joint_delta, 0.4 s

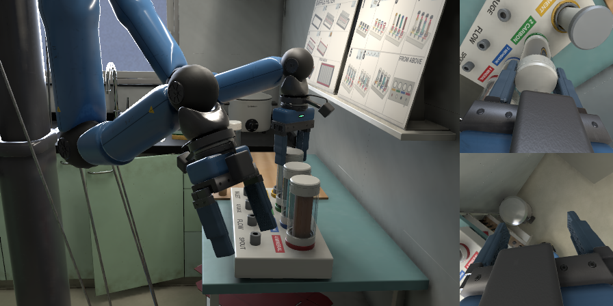R joints 42 -5 127 -1 -94 1, 377 -486 201, 34 -32 -88, -68 -73 0, 94. L joints -32 32 78 0 -110 154, 531 -69 189, 0 0 -100, 85 53 0, 59. Torso joints 824. Base. Camera 310 -1028 486, 7 96 -28, 100 -7 2

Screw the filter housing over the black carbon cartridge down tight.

R501500501500500500500 L499499502500500030491 B500500500
